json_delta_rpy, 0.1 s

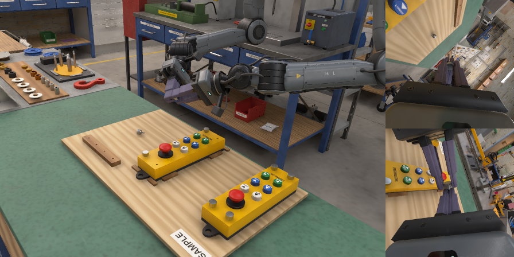R 487 -17 174, 55 71 -43, 62 0 79, 2. L 472 11 185, 57 -70 -44, 61 0 79, 17. Base. Camera 911 820 565, -46 -75 -47, -87 50 5

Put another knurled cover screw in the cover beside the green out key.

{"right": {"position": {"x": 0.7, "y": 0.0, "z": 0.6}, "grip": 0.19}, "left": {"grip": 0.00}}
